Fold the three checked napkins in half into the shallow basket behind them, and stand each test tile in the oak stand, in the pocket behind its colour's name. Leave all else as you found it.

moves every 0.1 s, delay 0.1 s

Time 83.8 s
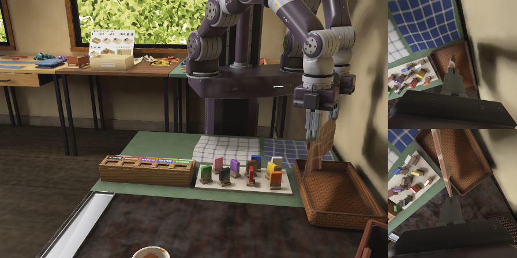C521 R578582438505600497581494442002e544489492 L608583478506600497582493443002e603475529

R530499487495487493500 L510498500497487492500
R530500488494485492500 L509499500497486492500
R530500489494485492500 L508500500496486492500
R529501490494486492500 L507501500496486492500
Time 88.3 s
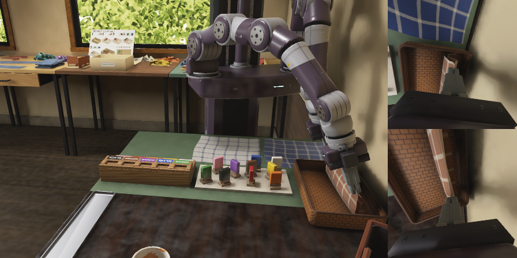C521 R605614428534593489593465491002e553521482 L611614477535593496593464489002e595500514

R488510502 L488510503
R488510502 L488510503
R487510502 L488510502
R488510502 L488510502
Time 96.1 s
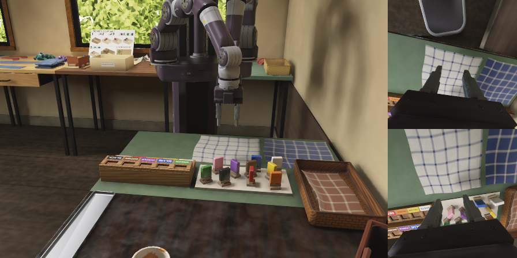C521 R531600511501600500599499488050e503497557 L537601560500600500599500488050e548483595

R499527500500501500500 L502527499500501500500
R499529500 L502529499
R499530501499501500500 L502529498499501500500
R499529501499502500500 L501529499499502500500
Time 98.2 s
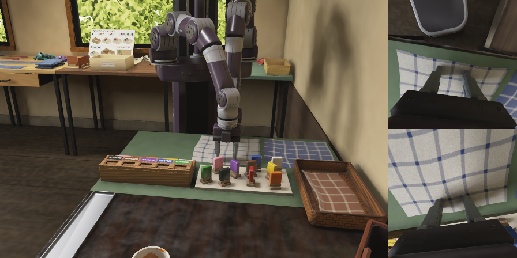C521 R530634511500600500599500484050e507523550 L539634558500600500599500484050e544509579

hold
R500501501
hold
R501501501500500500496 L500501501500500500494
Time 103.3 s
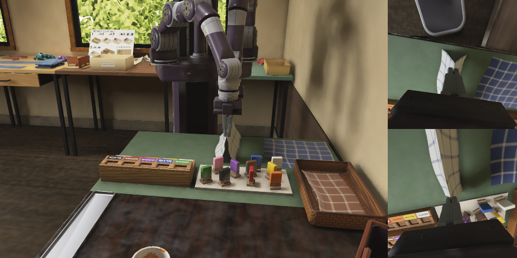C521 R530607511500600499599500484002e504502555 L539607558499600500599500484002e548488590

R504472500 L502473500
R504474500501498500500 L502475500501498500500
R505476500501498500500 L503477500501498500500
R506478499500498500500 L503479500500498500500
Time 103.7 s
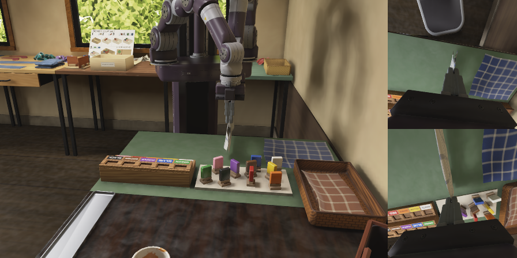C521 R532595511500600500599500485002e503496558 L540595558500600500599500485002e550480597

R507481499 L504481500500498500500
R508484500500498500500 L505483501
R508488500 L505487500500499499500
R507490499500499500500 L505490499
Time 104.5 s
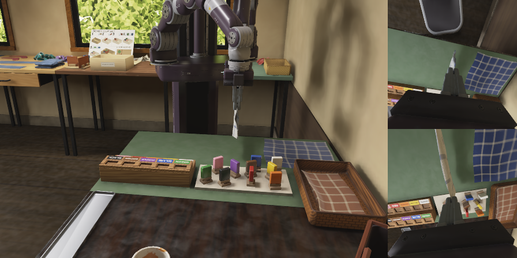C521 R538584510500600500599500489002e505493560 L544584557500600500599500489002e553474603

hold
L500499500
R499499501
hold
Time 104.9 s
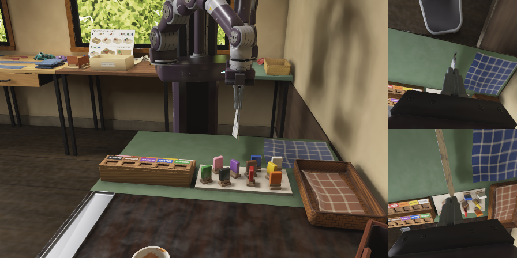C521 R539584509500600500599500489002e505493560 L545584557500600500599500489002e554474603

hold
hold
hold
L499499501
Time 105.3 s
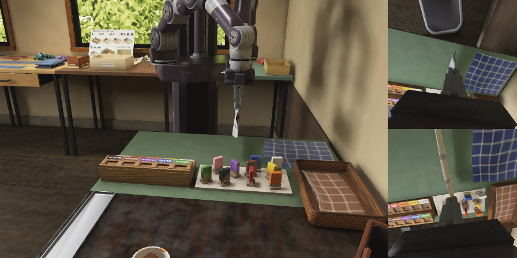C521 R539584509500600500599500489002e505493560 L545584557500600500599500489002e554474603

hold
hold
hold
hold
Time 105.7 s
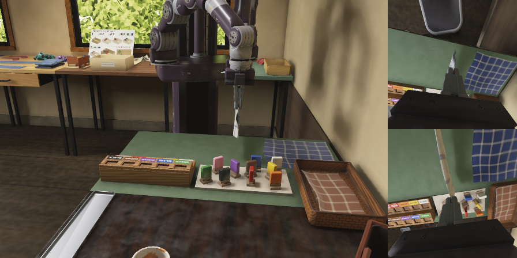C521 R539584509500600500599500489002e505493560 L544584557500600500599500489002e554474603

hold
hold
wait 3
B503501500
B512504500
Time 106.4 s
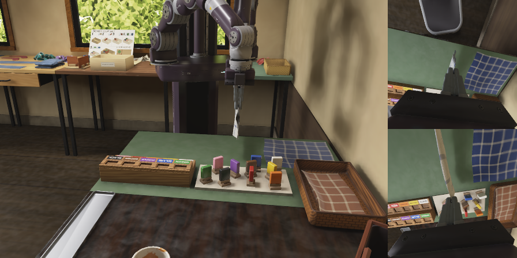C521 R539584509500600500599500489002e505493560 L544584557500600500599500489002e554474603

L500500500 B523508500
B533512500
B542515500
B550517500
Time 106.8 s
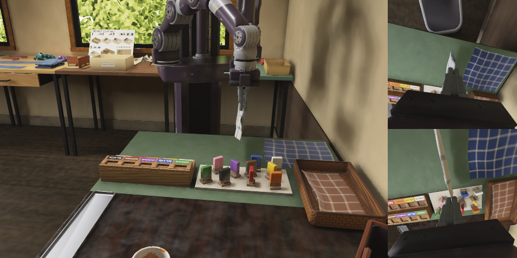C521 R543583502500600500599500489002e510493552 L549583549500600499599500489002e559474595

B556519500
B560521500
B563522500
B562522500
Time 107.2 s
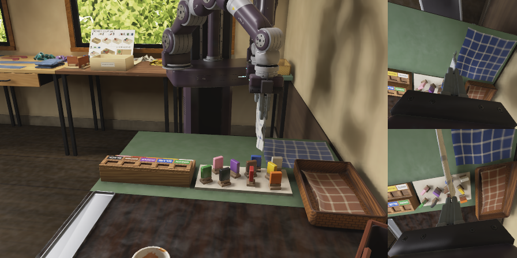C521 R554584483500600500599500489002e523493531 L560584530500600500599500489002e572474573

B561521500
B557520500
B551518501
B544516501
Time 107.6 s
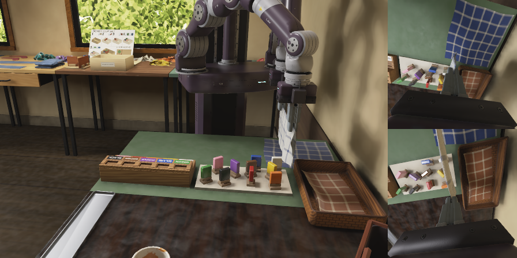C521 R571584456500600500599500489002e538493508 L577584503500600500599500489002e586474550

B535512500
B526509500
B515505500
hold
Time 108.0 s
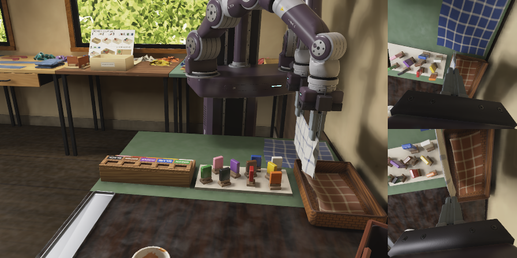C521 R580584442500600500599500489002e546493493 L586584489500600500599500489002e595474536

hold
hold
hold
hold
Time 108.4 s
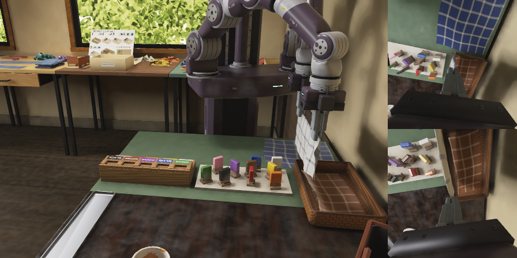C521 R581583441500600500599500489002e547493492 L586583489500600499599500489002e596474534

hold
hold
hold
hold
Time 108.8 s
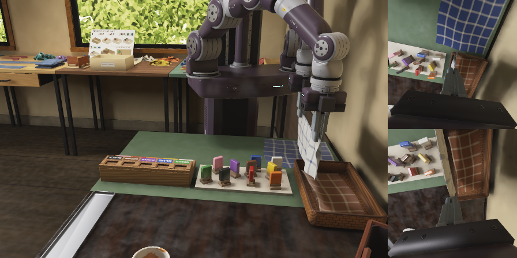C521 R581584441500600500599500489002e547493492 L587584488500600500599500489002e596474534

hold
hold
hold
hold
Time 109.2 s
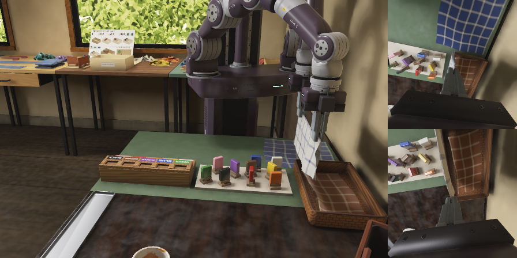C521 R581584441500600500599500489002e547493492 L586584488500600500599500489002e596474534

hold
hold
hold
hold
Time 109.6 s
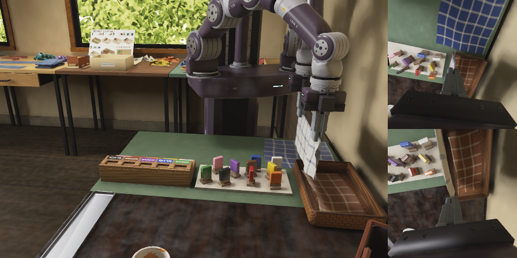C521 R581584441500600500599500489002e547493492 L586584488500600500599500489002e596474534

hold
hold
hold
hold
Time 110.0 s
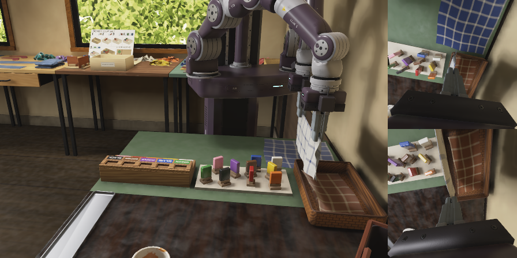C521 R581584441500600500599500489002e547493492 L586584488500600500599500489002e596474534

hold
hold
hold
hold
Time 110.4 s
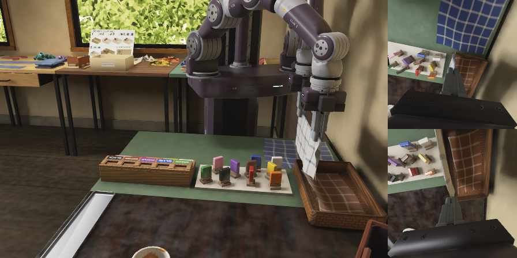C521 R581584441500600500599500489002e547493492 L586584488500600500599500489002e596474534

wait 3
R501499500500500499500 L502500500500500499500
R504500499499500498500 L504500499500500498500
R508500497498500496500 L508500497499500496500
R511500496497500494500 L512500495499500493500
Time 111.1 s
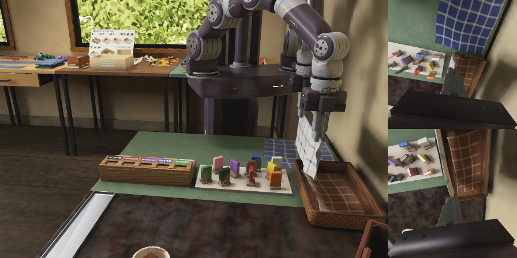C521 R582584441501600500599499489002e547493492 L587584488501600500599499489002e596474534

R515500494497500492500 L516500494499500492500
R518500493497500491500 L519500493499500491500
R520500492496500490500 L522501492498500489500
R521500492496500490500 L523500491498500489500
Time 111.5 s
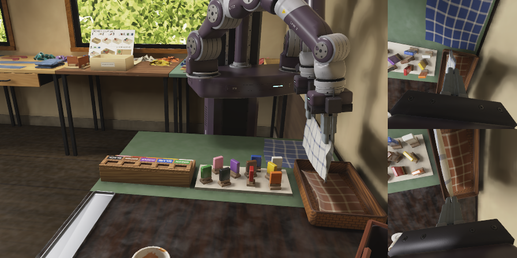C521 R588584438512599496599488489002e548494491 L594584485511599499599489489002e596475532

R522500491496500490500 L523500491498501490500
R522500491496499490500 L523500491499501490500
R521500492497499492500 L521501492499500491500
R520501492498500493500 L520501492499500492500
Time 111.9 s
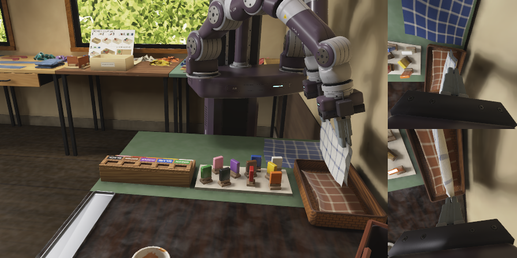C521 R598585434526596490596474491002e549497490 L604585481526597497596474488002e596477529

R519502493498500494500 L520502492499500494500
R517504493498500495500 L518504493499500495500
R515505494 L515505494
R513506495 L513507495
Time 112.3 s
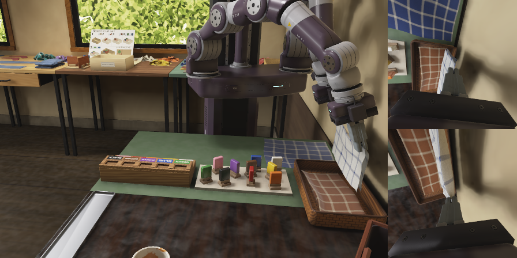C521 R606586430533594488594466492002e551502489 L613587477534594496593466489002e598480526

R511508496 L511508496
R509510497 L509509497
R507511498 L507511498
R505511498 L505511498
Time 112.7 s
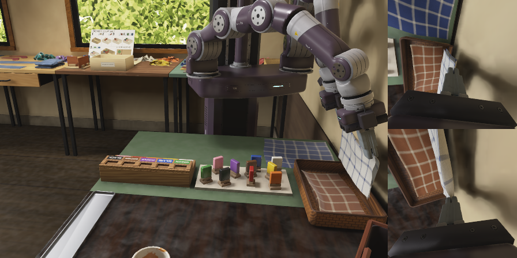C521 R611590428534593488593465492002e554509487 L618590475535594496593465489002e600483522

R503511499 L502511499
R501511500 L501511500
R500509500 L501510500
R500508500 L500508500
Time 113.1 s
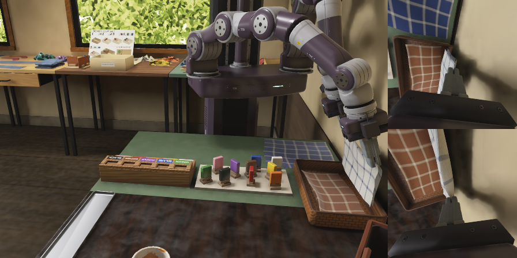C521 R613596427534593488593465492002e556514486 L620596474535594496593465489002e600486519

R499505501 L499505501
R499503501 L499503501
R499501501
hold
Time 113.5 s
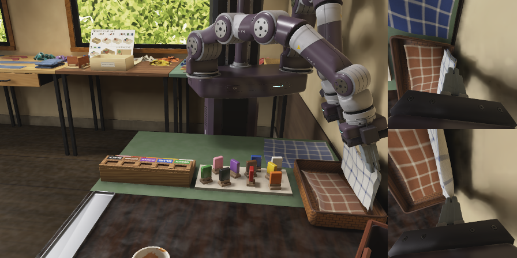C521 R613599427534593488593465492002e556516485 L620599474535594496593465489002e600488518

hold
hold
hold
hold
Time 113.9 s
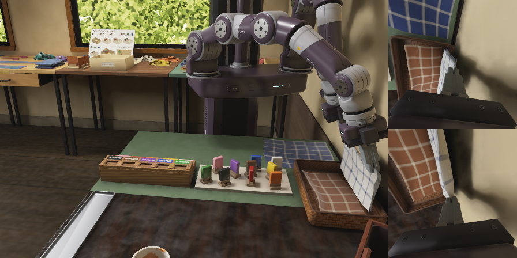C521 R613599427534593488593465492002e556516485 L620599474535594496593465489002e600488518

hold
hold
hold
hold
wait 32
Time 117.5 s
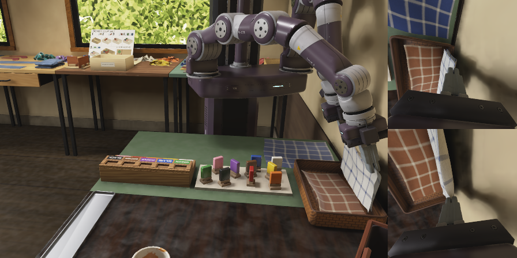C521 R613599427534593488593465492002e556516485 L620599474535594496593465489002e600488518

hold
hold
hold
hold
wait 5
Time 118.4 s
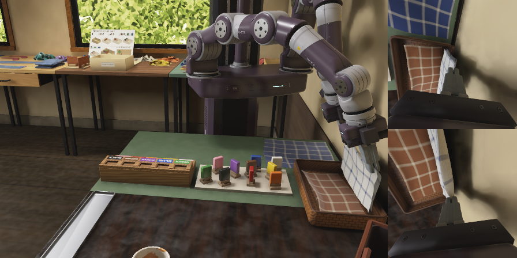C521 R613599427534593488593465492002e556516485 L620599474535594496593465489002e600488518

hold
hold
hold
hold
hold
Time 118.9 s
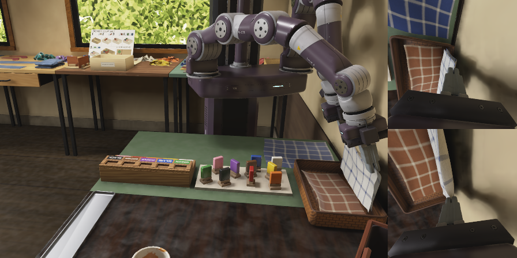C521 R613599427534593488593465492002e556516485 L620599474535594496593465489002e600488518

hold
hold
hold
hold
hold
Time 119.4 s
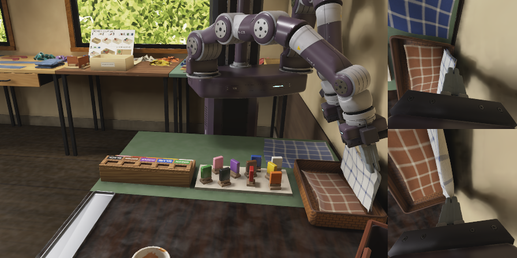C521 R613599427534593488593465492002e556516485 L620599474535594496593465489002e600488518

hold
hold
hold
hold
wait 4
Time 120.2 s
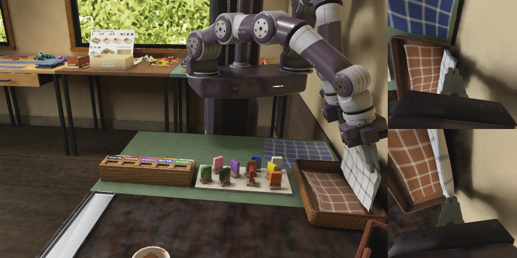C521 R613599427534593488593465492002e556516485 L620599474535594496593465489002e600488518

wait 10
R499500501 L499500501
R499502501 L499502501
R498505501 L498505501
R497508501 L497508501
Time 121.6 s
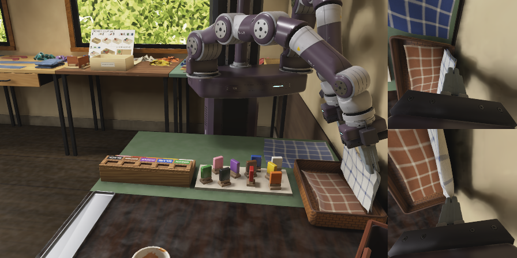C521 R613600427534593488593465492002e556517485 L620600474535594496593465489002e600489518

R495509501 L496510501
R494510501 L494511502
R492511502 L492511502
R490512503 L490511501
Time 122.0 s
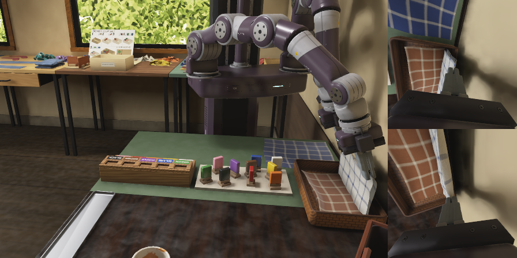C521 R611604427534593488593465492002e555518485 L618605475535594496593465489002e599492516

R490511502 L490511502
R490510502 L489511502
R488511502 L489510502
R488510502 L489510502
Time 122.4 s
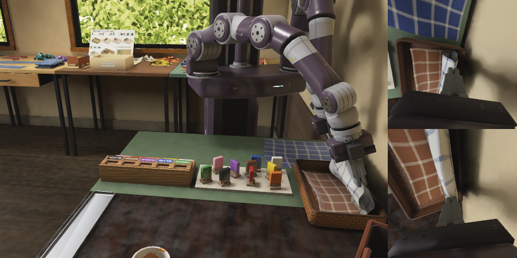C521 R607610428534593487593465492002e554519484 L613610475535594496593465489002e597496514

R488510503501500500500 L488510502
R488509502 L488510502
R488509502 L488510503
R488509502 L488509502
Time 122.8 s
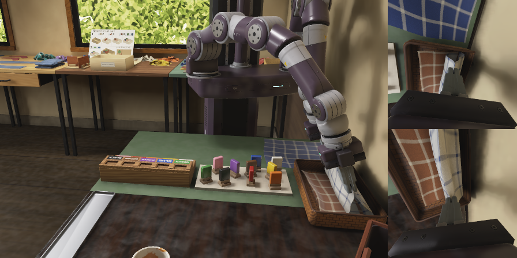C521 R602615428534593489593465491002e552520483 L608615476535594496593465489002e593499513

R489509502 L488509502
R488510503 L489509502
R488510502 L489510502
R488509502 L488510502
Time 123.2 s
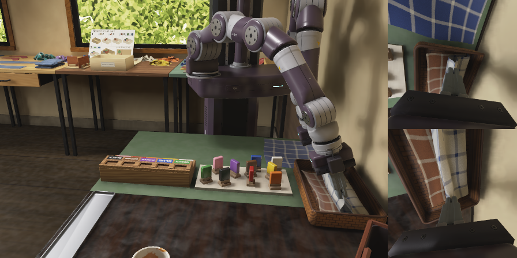C521 R597619429534593488593465492002e550521482 L603619476535594496593465489002e590503511

R488509503 L488509503
R489509502 L488509503
R489508502501500500500 L489508502
R490507502 L490507502
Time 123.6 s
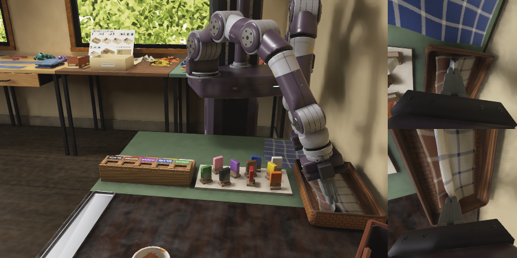C521 R592623429534593488593465492002e547522481 L599623477535594496593465489002e586507511

R491506502 L492506502
R493505502 L494505502
R495503502 L495503501
R497501501 L497501501
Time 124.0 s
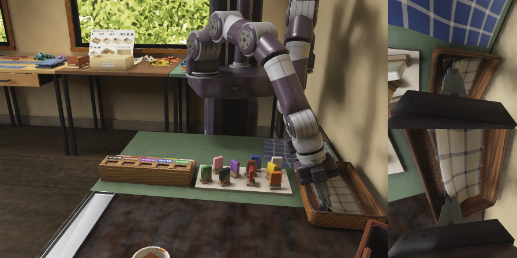C521 R588626430534593489593465491002e546523480 L595626477535594496593465489002e584510510

L499500501
hold
hold
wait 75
R500499501500500500516 L500499501500501500516
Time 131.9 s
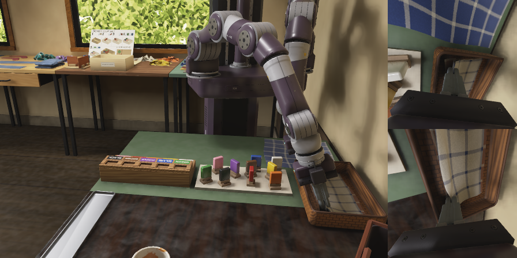C521 R588626430534593489593465491002e545523480 L595627477535594496593465489002e583510510

R501499501 L501499500
hold
R501499501
hold
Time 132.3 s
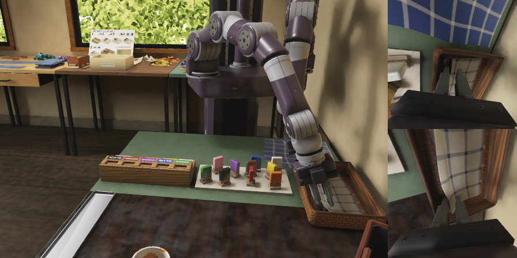C521 R588626430534593489593465491018e545524480 L595627477535594496593465488018e584510510

R500497501 L500498501
R499495501 L500495501
R498492501500500501500 L499492502
R498488502500500502500 L498489502500500502500
R498485503501500503500 L497486503500500504500
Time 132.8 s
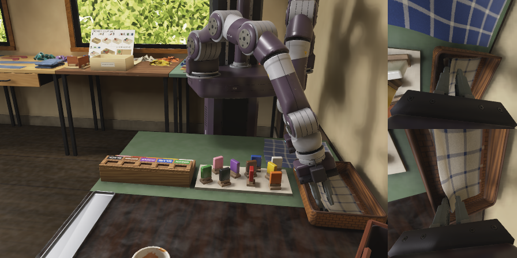C521 R588625430534594490593465491018e545522480 L595625477535594496593465488018e584509511

R497483505502500505532 L497483505501499505532
R497481506502500506500 L498481507501500505500
R498480508502501506500 L498480508501500506500
R499480510502501507500 L498480510501500507500
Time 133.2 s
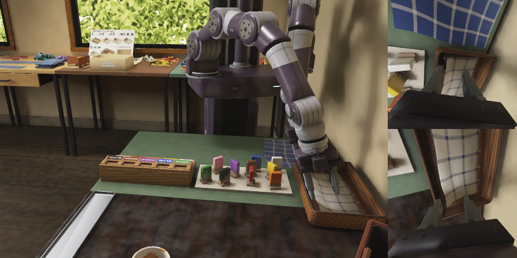C521 R587619431529595491595471490050e546516482 L594619479529596496595471488047e586501513

R499480512502500507500 L499481512501500507500
R500480515503500507500 L500481514502500507500
R501481516503500507500 L500481516502499507500
R502482517502500507500 L501482518502499507500
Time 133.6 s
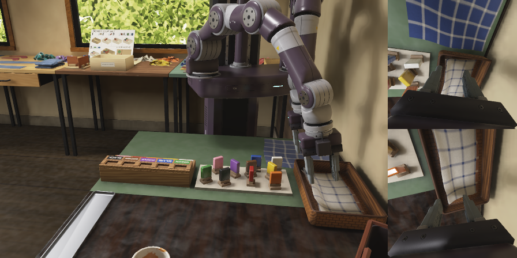C521 R587610435519598493597480489050e548508485 L593611483519598497597480488050e590491518

R503482519502500507500 L501483519501500507500
R503483520503500507500 L502484521501500507500
R503485521503500507500 L502486521502500507500
R503488519502500506500 L503488519502500506500
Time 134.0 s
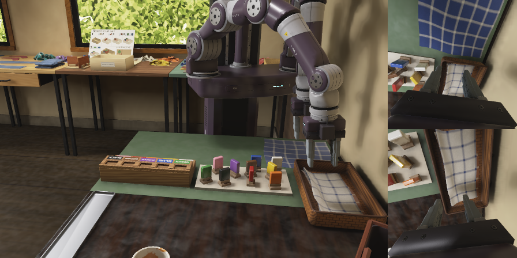C521 R587603443509600497599491488050e551502490 L593603490509600498599491488050e594483525

R503490516502500504500 L503490517501500504500
R503493513501500503500 L501493513501500503500
R501496509501500502500 L500496509
L500498504
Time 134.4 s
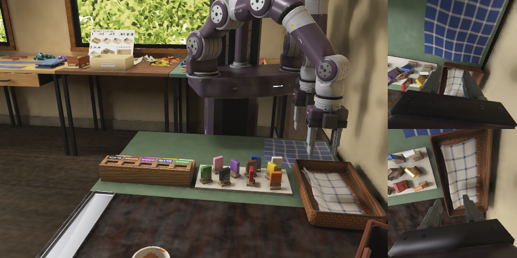C521 R589598450502600499599498488050e554498494 L595598498501600499599499488050e598478530

R500498501
hold
hold
B499500500
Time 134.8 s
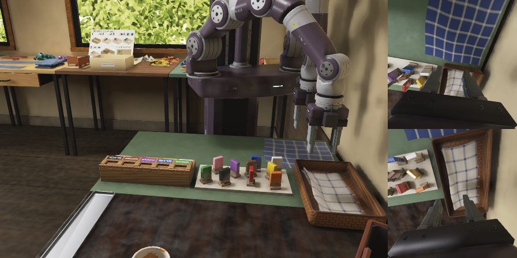C521 R589597451500600500599500488050e554498495 L595598499500600500599500488050e598477530

B493503500
B481507500
B468512500
B456516500
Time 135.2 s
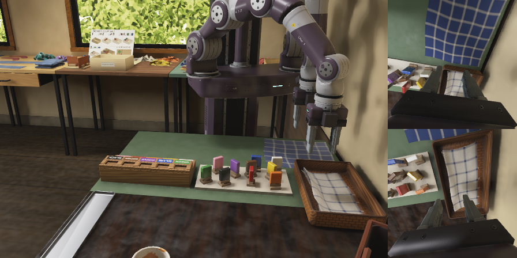C521 R590598453500600500599500488050e554498498 L595598500501600500599499488050e598477534

B448519499
B445521499
B445521500
B448519500
